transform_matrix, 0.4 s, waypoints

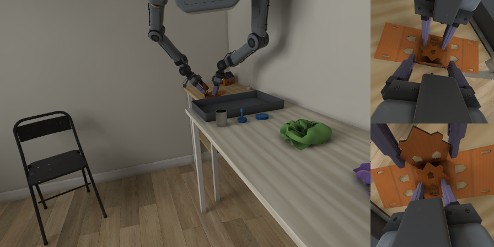R 401 17 27, 8 33 -94, 97 -23 0, 45. L 418 87 50, -16 -67 -72, -97 23 0, 86. Base. Camera -1348 -54 442, 93 17 -34, 14 -98 -10
right matrix: 0.213 0.974 0.076 0.401 0.916 -0.226 0.331 0.017 0.340 -0.001 -0.941 0.027; gripper: 0.045
left matrix: -0.166 -0.974 -0.156 0.418 -0.704 0.228 -0.673 0.087 0.691 -0.002 -0.723 0.050; gripper: 0.086
base: 0.000 0.000 0.000

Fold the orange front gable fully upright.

right matrix: 0.214 0.974 0.074 0.401 0.919 -0.227 0.322 0.017 0.331 -0.001 -0.944 0.023
left matrix: -0.167 -0.974 -0.155 0.418 -0.705 0.228 -0.672 0.086 0.689 -0.003 -0.724 0.051; gripper: 0.084
